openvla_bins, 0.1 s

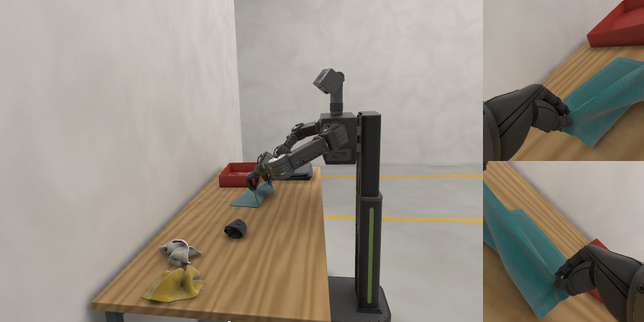R 152 117 2106, 3 97 22, -97 -2 23, 0, tips 14 31 105, 19 44 106, 3 42 106, -11 39 102, -24 40 92. L 67 145 1892, 9 93 35, 91 7 -42, 0, tips 13 -33 106, 19 -45 106, 4 -43 107, -10 -39 102, -23 -40 92. Base. Camera 676, -6 -97 -22

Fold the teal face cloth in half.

124 129 129 127 130 124 0 128 128 128 128 128 128 128 128 128 128 128 128 128 128 128 123 128 130 127 131 125 0 128 128 128 128 128 128 128 128 128 128 128 128 128 128 128 128 128 128
